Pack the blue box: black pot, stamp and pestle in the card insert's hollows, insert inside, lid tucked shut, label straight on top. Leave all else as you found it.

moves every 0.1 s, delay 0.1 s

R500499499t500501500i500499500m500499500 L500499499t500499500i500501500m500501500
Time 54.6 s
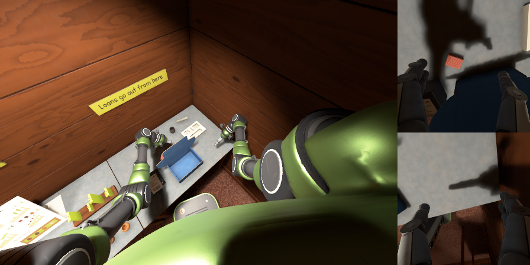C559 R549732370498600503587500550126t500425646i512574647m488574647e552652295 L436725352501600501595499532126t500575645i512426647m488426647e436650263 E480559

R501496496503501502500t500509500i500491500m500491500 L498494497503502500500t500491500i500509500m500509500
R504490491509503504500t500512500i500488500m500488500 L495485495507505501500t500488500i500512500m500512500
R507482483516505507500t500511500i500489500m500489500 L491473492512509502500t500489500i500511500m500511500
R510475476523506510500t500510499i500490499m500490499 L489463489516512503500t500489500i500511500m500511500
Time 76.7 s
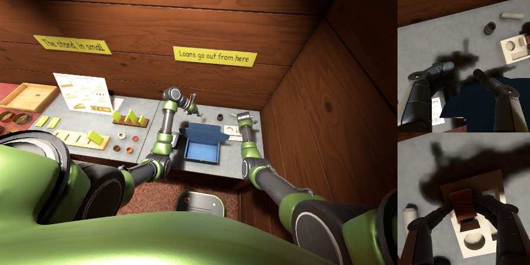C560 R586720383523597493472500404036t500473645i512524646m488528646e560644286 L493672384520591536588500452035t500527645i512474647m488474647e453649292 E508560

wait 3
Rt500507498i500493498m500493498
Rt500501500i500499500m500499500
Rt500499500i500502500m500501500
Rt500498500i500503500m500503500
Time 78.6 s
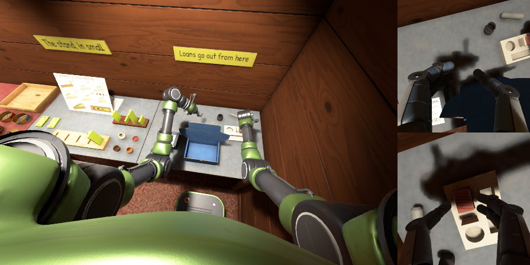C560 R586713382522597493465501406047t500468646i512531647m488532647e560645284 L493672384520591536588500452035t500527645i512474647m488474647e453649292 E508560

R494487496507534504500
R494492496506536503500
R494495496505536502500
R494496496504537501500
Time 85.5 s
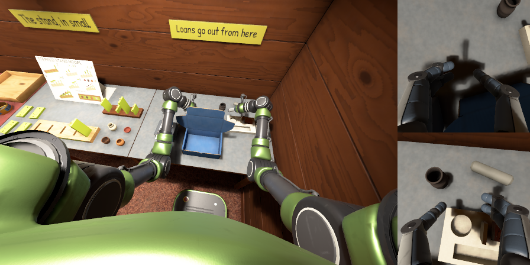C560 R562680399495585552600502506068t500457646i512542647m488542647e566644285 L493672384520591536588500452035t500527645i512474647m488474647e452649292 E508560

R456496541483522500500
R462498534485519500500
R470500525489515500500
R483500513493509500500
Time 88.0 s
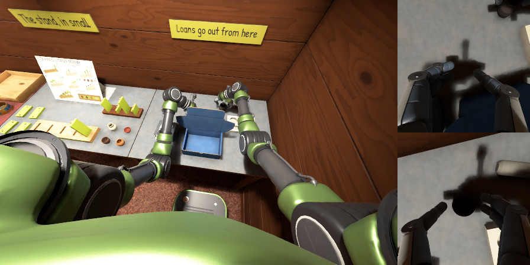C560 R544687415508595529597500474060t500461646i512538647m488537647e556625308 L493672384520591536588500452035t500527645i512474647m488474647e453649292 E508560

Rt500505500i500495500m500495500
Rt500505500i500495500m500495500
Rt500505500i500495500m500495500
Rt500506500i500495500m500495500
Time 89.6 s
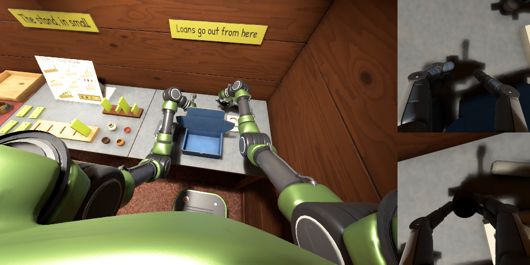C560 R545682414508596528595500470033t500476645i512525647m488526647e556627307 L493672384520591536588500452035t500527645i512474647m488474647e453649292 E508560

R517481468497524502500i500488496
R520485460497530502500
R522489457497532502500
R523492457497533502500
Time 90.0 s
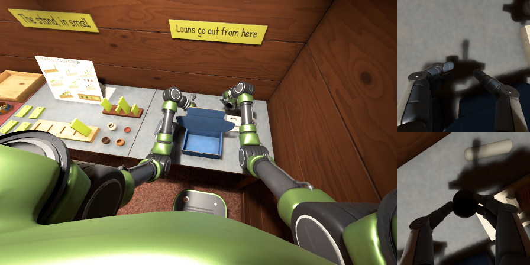C560 R551675402513597521582501443033t500476645i512524647m488526647e557636297 L493672384520591536588500452035t500527645i512474647m488474647e453649292 E508560

R523494459496532503500
R519495464497527502500
R515497471497521502500
R508498482498513501500
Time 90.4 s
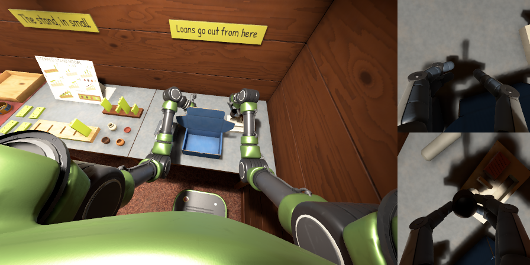C560 R559673388516598512556501417033t500476645i512524646m488526647e557644285 L493672384520591536588500452035t500527645i512474647m488474647e453649292 E508560

hold
R501499498
R500499499500500499500
hold
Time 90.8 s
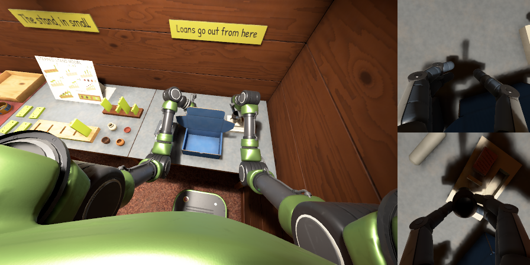C560 R561673385516598509549500413033t500475645i512524646m488526647e557646282 L493672384520591536588500452035t500527645i512474647m488474647e453649292 E508560

hold
hold
R500504501
R500510502
R500516502500500501500
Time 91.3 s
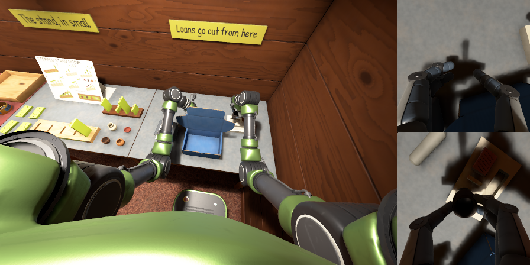C560 R561674385517598510549500413033t500475645i512524646m488526647e557646282 L493672384520591536588500452035t500527645i512474647m488474647e453649292 E508560

R500519501
R500519500
R500517499
R500514499
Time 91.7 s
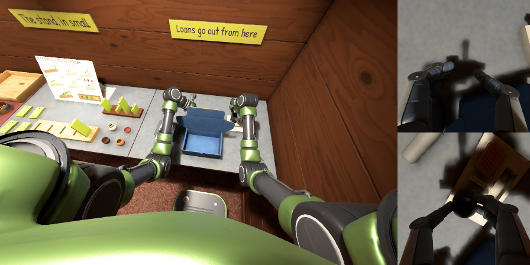C560 R561680386516598509549500413033t500475645i512524646m488526647e557646282 L493672384520591536588500452035t500527645i512474647m488474647e453649292 E508560

R500512499
R500510499
R500508499
hold
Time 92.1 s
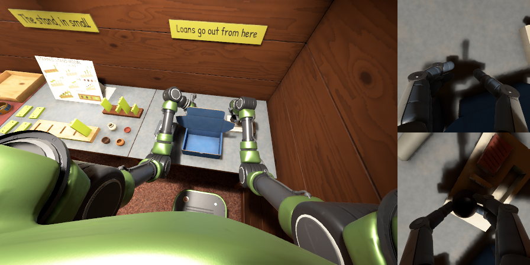C560 R561685386516598509549500413033t500475645i512524646m488526647e557647281 L493672384520591536588500452035t500527645i512474647m488474647e453649292 E508560

R500502499
hold
hold
Rt500506499i500494499m500494499 L503494502501502499500
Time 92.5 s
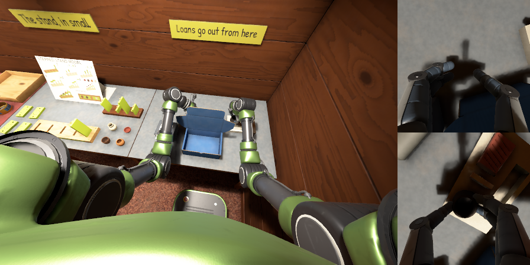C560 R561686386516598509549500413033t500476645i512524646m488526647e557647280 L493672384520591536588500452035t500527645i512474647m488474647e453649292 E508560

R500499499t500499500i500499500m500499500 L506487505502504498500
R500495499t500499500i500502500m500502500 L508482507503505497500
R500491499t500498500i500503500m500503500 L509479508503506497500
R500484499t500497500i500504500m500504500 L511477510503507497500
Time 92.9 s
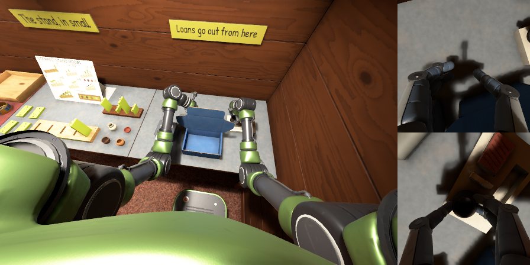C560 R561686386516598509549500413036t500473646i512525647m488526647e557647281 L495669386523590537586499449035t500527645i512474647m488474647e453648294 E508560

R501479498t500492500i500508500m500508500 L513474511504508497500
R504475496501499499500t500490500 L514472511505508496500
R508473494t500493500m500504500 L514472510505508496500
R515466490501498498500t500497500 L514472510505508496500
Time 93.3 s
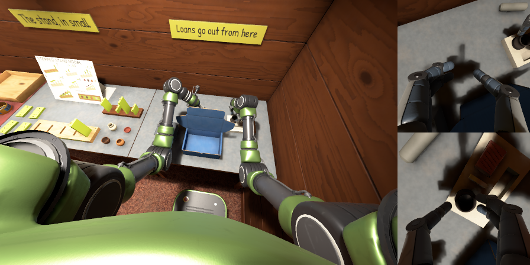C560 R561680386516598510549501413048t500467646i512532647m488533647e557646281 L499660390530587538581498441035t500527645i512474647m488474647e454645300 E508560

R523460487502496496500 L515472511505508497500
R532456483503495495500i500501500 L516473511504508497500
R538455480504494494500 L516473510505508497500
R543455479504493494500 L514474509505507497500
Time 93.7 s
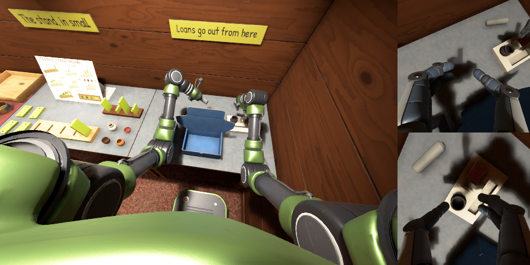C560 R569666382520597513553501415053t500464646i512534647m488534647e559647280 L505650394537584540574499433035t500527645i512474647m488474647e456641307 E508560

R546455478504492493500 L512477508504507497500
R547456478505492493500 L511480507503506497500
R547458478505493493500 L510483506503505498500
R541464480504494494500 L506489504
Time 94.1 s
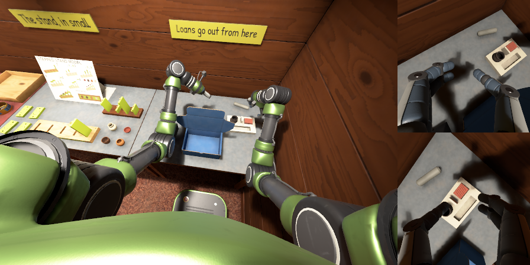C560 R585650375526594521561501421053t500464646i512534647m488534647e565647279 L510642398544580540568499427035t500527645i512474647m488474647e458636312 E508560

R533471484503495495500 L503494501
R520482490
hold
hold
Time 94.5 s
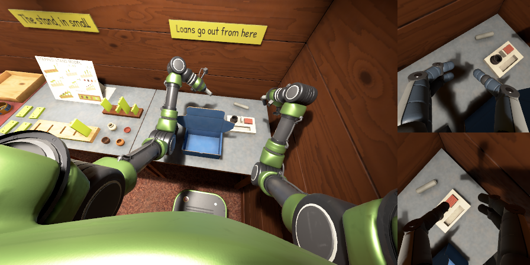C560 R598640369530591527566501425053t500464646i512534647m488534647e570646280 L512639399546579541566500425035t500527645i512474647m488474647e458635314 E508560

R499499499
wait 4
R499500499
hold
hold
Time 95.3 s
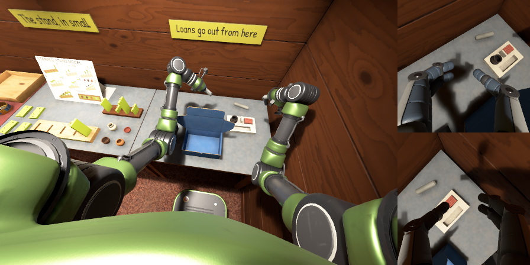C560 R598639369530591527566500425053t500464646i512534647m488534647e571646280 L512639399546579541566500425035t500527645i512474647m488474647e459635314 E508560

R499499499
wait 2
B500501503
B499504513
B497507527
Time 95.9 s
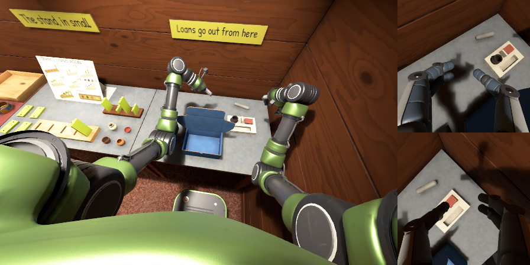C560 R598639369530591527566500425053t500464646i512534647m488534647e571646279 L511639399546579541566500425035t500527645i512474647m488474647e459635314 E508560

B495511541
B493514552
B492517561
B491518567
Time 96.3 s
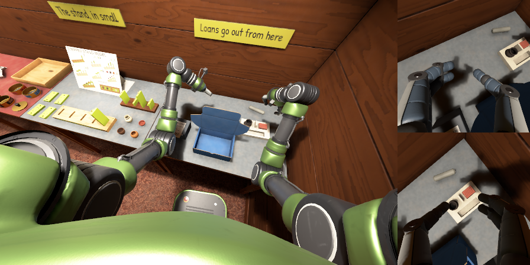C560 R598639368530591527566500425053t500464646i512534647m488534647e572646278 L511639399545579541566500425035t500527645i512474647m488474647e461635315 E508560

B491519571
B491519572
B491518570
B492517565
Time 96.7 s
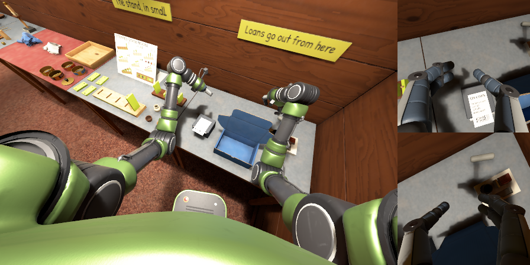C560 R598639368530591527566500425053t500464646i512534647m488534647e573646278 L512639399546579541566500425035t500527645i512474647m488474647e462635315 E508560

B493515557
B494512546
B496509534
B498505520
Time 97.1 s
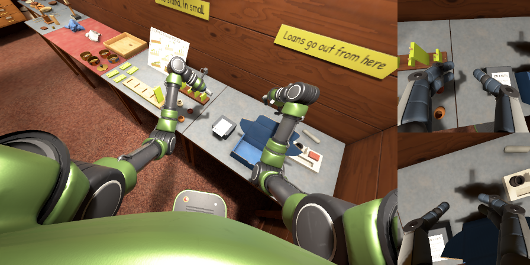C560 R598639369531591527566500425053t500464646i512534647m488534647e573646279 L512639399546579541566500425035t500527645i512474647m488474647e461635315 E508560

hold
hold
hold
hold
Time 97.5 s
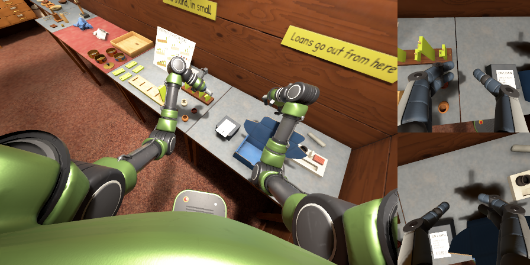C560 R598639369530591527566500425053t500464646i512534647m488534647e570646280 L512639399546579541566500425035t500527645i512474647m488474647e458635314 E508560

hold
hold
E489499
E464497
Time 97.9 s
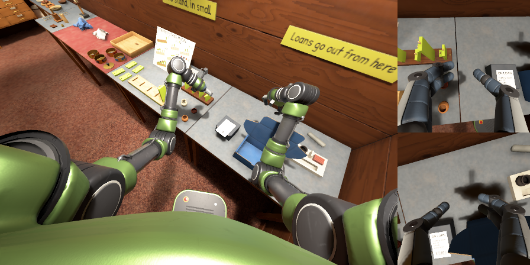C560 R598639369530591527566500425053t500464646i512534647m488534647e571646280 L511639399546579541567500425035t500527645i512474647m488474647e459635314 E508560

E430493
E398490
E377487
E371487
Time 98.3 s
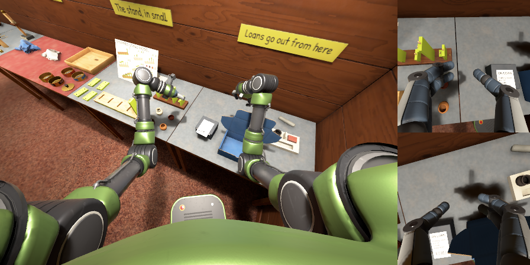C558 R552640392521591535586500449053t500464646i512534647m488534647e553646299 L460640394531579553586500449035t500527645i512474647m488474647e436635297 E490558

E381488
E406490
E441494
hold
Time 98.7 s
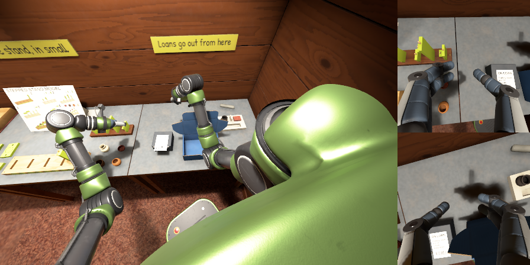C556 R471640398502591541600500495053t500464646i512534647m488534647e516647316 L389640356502579561600500496035t500527645i512474647m488474647e414636259 E462555

hold
hold
hold
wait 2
R512502504499504502500t500497500i500503500m500503500
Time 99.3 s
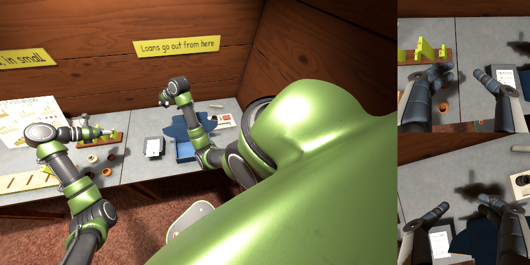C555 R461640395499591541600500502053t500464646i512534647m488534647e511647317 L382641349498579561600500503035t500527645i512474647m488474647e412636254 E459555

R525505510497509503500t500496500i500505500m500505500
R540508517496515505500
R549510522494519507500
R554512524494521508500i500501500
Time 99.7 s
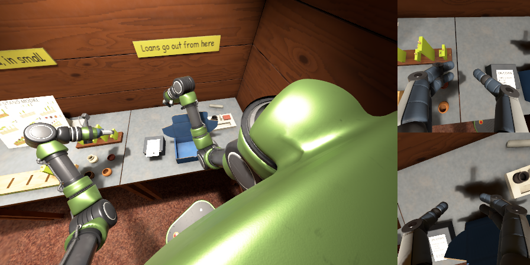C555 R468642399500592538600504492060t500461646i512538647m488538647e514648317 L382641349498579561600500503035t500527645i512474647m488474647e413636254 E459555

R555513525493521508500
R554515525493521508500
R553517527493522508500
R550520528493522508500
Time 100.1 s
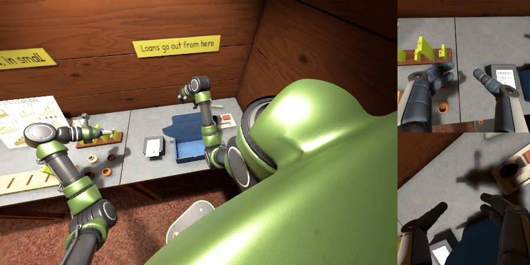C555 R487647408499595530593512466062t500460646i512539647m488539647e522649319 L382641349498579561600500503035t500527645i512474647m488474647e412636254 E459555

R548522530493523507500
R545526531492523507500
R543528532492523507500
R541530533492523507500
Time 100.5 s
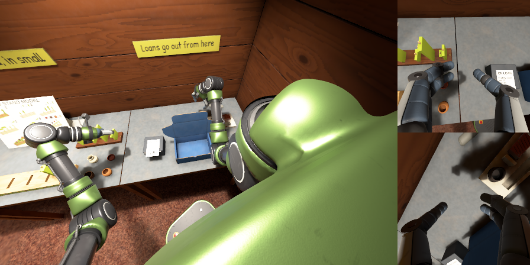C555 R505656419496598521578516440062t500460646i512539647m488539647e528648322 L382641349498579561600500503035t500527645i512474647m488474647e412636254 E459555

R540530534492524506500
R539531535491524506500
R538531535491524507500
R538531535491524507500
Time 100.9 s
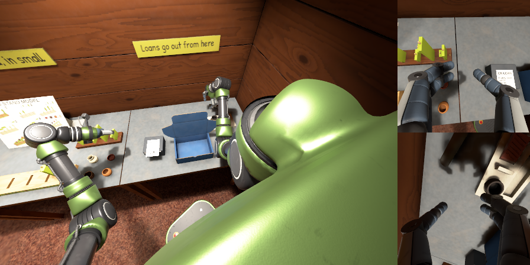C555 R519667431492599511556513418062t500460646i512539647m488539647e533644329 L382641349498579561600500503035t500527645i512474647m488474647e412636254 E459555

R538531535492524507500
R537531534492524506500
R536530533492523506500
R530525528493520505500
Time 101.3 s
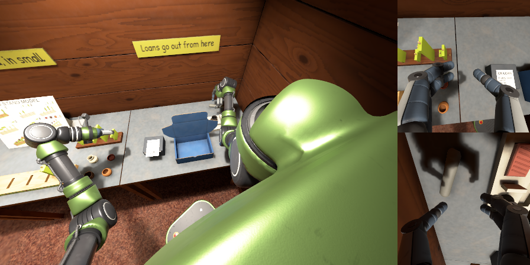C555 R533679444485599502528507404062t500460646i512539647m488539647e539635340 L382641349498579561600500503035t500527645i512474647m488474647e412636253 E459555

R524518521495515503500
R514510512498509501500
hold
hold
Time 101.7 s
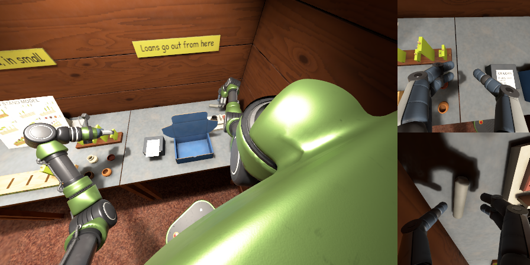C555 R542687452480598498508500400062t500460646i512539647m488539647e543624350 L381641349498579561600500503035t500527645i512474647m488474647e412636253 E459555

hold
hold
hold
hold
hold
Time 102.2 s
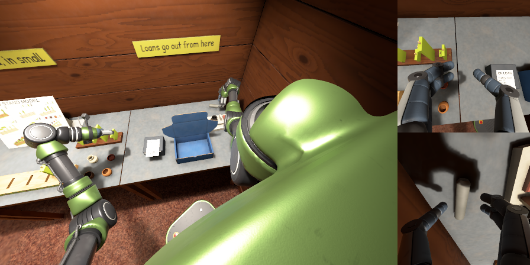C555 R543687453480598499507500400062t500460646i512539647m488539647e543624350 L381641349498579561600500503035t500527645i512474647m488474647e412636253 E459555

hold
R499498498
hold
R499498498
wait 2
R489498501500500501500
R479498503
R474498504
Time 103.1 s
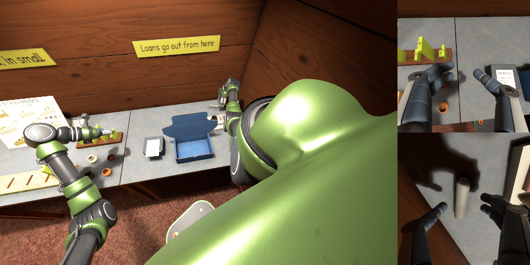C555 R542687453480598499507500400062t500460646i512539647m488539647e543624350 L381640349498579561600500503035t500527645i512474647m488474647e412636253 E459555

R478498503
R487498502
R494498500
hold
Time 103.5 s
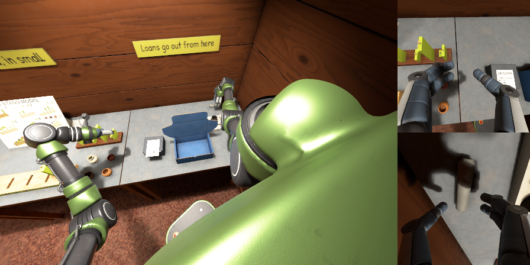C555 R534687455479598499507500400062t500460646i512539647m488539647e540622352 L381641349498579561600500503035t500527645i512474647m488474647e412636253 E459555

hold
hold
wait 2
R500503499t500505500i500495500m500495500
R501509499
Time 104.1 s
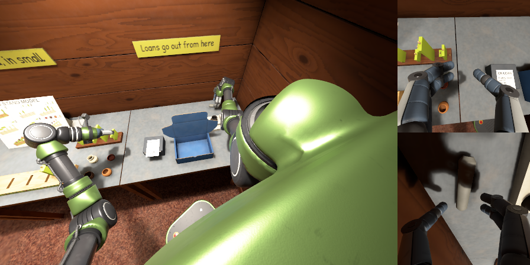C555 R533687455479598499507500400062t500460646i512539647m488539647e539622352 L381641349498579561600500503035t500527645i512474647m488474647e412636253 E459555

R501515498t500505500i500495500
R501518498t500505500i500495500m500495500
R500516498t500505500i500495500m500495500
R500512498t500505500i500495500m500494500
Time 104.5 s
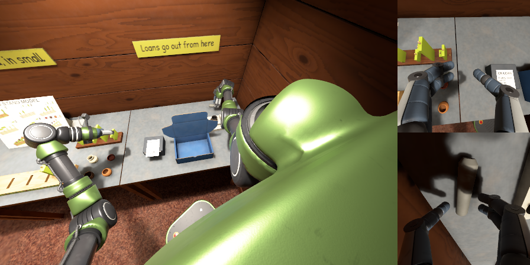C555 R534692455479598499507500400052t500465646i512534647m488534647e539621353 L381641349498579561600500503035t500527645i512474647m488474647e412636253 E459555

R500506498t500505500i500495500m500494500
Rt500505500i500495500m500494500
Rt500505500i500495500m500494500
Rt500505500i500495500m500494500
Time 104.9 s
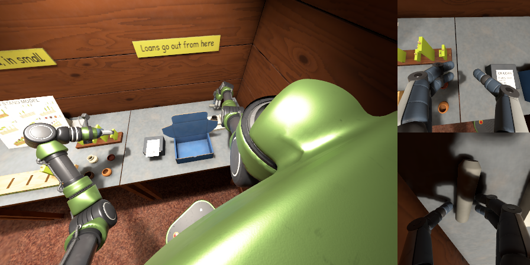C555 R534696455479598499507500400040t500471646i512529647m488528647e540619354 L381640349498579561600500503035t500527645i512474647m488474647e412636253 E459555

Rt500505500i500494500m500494500
Rt500505500m500494500
Rt500505500i500494500m500494500
Rt500501500i500499500m500494500
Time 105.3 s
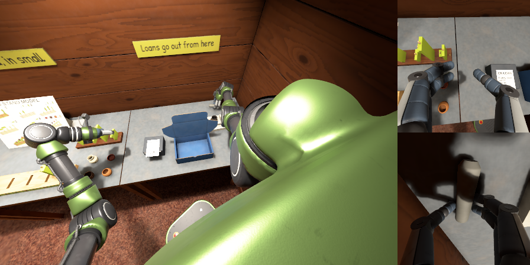C555 R534696455479598499507500400029t500477646i512525647m488521647e540619355 L381641349498579561600500503035t500527645i512474647m488474647e412636253 E459555

Rt500505499i500496499m500496499
Rt500513495i500490497m500491496
Rt500521491i500484495m500485494
Rt500522490i500483494m500483493
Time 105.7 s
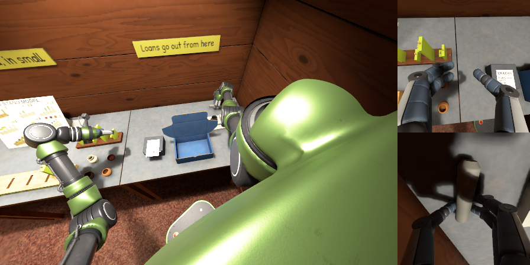C555 R534696455479598499507500400026t500478645i512524647m488519647e540619355 L381641349498579561600500503035t500527645i512474647m488474647e412636253 E459555

Rt500521491i500482494m500482493
Rt500520492
R500496498
R500492499
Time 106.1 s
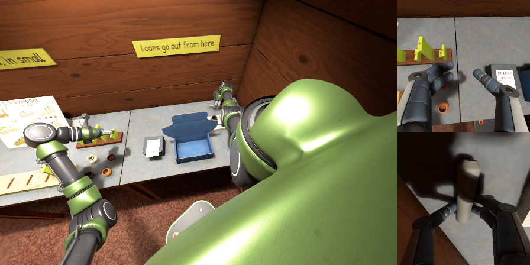C555 R534696455479598498507500400024t500480645i512523646m488519647e540619355 L381640349498579561600500503035t500527645i512474647m488474647e412636253 E459555

R500488499
R500484498500499500500
R500483496
R501481494501498501500
